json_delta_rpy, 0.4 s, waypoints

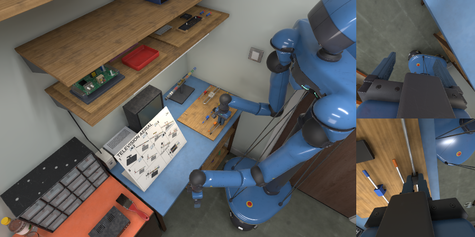R 301 -251 36, 0 0 -100, -72 69 0, 15. L 528 260 76, 0 0 -100, 0 -100 0, 94. Base. Camera 591 642 1196, 1 -63 -77, -100 4 -4

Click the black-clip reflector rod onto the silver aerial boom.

{"right": {"position": {"x": 20.1, "y": -3.8, "z": 49.3}, "rotation": {"roll": -1.9, "pitch": -5.2, "yaw": 9.4}, "grip": 0.00}, "base": {"forward": -0.1, "left": 0.0, "turn_left": 0.0}}
